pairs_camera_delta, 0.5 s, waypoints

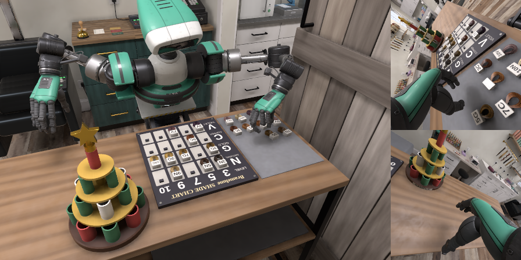R -436 -36 855, 0 81 59, -4 59 -81, 96, tips 15 -12 123, 21 106 124, 4 106 125, -13 107 122, -28 104 102. L 247 -13 972, 10 88 46, 90 -28 34, 37, tips 15 -20 124, 24 -73 125, 6 -73 125, -10 -40 66, -22 -39 60. Base. Camera 1503, 0 -80 -60

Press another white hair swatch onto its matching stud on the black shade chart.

R: position x=+0 y=+0 z=+0 | L: position x=+56 y=-1 z=+28 rotation rx=-0.4 ry=-3.1 rz=-0.5 grip=+1 thumb thumb_x=+0 thumb_y=+0 thumb_z=+0 index index_x=+0 index_y=+0 index_z=+0 ring ring_x=+0 ring_y=+0 ring_z=+0 little little_x=+1 little_y=-1 little_z=+0 | base forward=+0 left=+0 turn_left=+0.0
